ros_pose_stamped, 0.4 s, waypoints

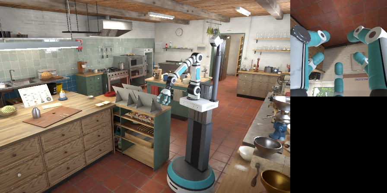R 520 1 359, 45 -2 -89, 74 56 37, 59, tips 0 -38 147, 36 -11 147, 22 30 147, -22 31 147, -36 -12 147. Base. Camera 1656 1361 975, -54 -79 -30, -82 57 0
pose: {position: {x: 0.5200, y: 0.0014, z: 0.3590}, orientation: {x: 0.458, y: 0.858, z: 0.101, w: 0.210}}
gripper: {position: 0.0589}
thumb: {thumb_x: 0.0000, thumb_y: -0.0376, thumb_z: 0.1465}
index: {index_x: 0.0358, index_y: -0.0114, index_z: 0.1466}
middle: {middle_x: 0.0220, middle_y: 0.0301, middle_z: 0.1468}
ring: {ring_x: -0.0218, ring_y: 0.0305, ring_z: 0.1467}
little: {little_x: -0.0359, little_y: -0.0119, little_z: 0.1465}
base: {forward: 0.0000, left: 0.0000, turn_left: 0.000}

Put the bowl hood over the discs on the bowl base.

pose: {position: {x: 0.5193, y: 0.0008, z: 0.3593}, orientation: {x: 0.458, y: 0.858, z: 0.101, w: 0.210}}
gripper: {position: 0.0585}
thumb: {thumb_x: 0.0000, thumb_y: -0.0377, thumb_z: 0.1465}
index: {index_x: 0.0359, index_y: -0.0113, index_z: 0.1465}
middle: {middle_x: 0.0221, middle_y: 0.0302, middle_z: 0.1468}
ring: {ring_x: -0.0218, ring_y: 0.0299, ring_z: 0.1466}
little: {little_x: -0.0359, little_y: -0.0120, little_z: 0.1465}
base: {forward: 0.0769, left: 0.0066, turn_left: -0.058}
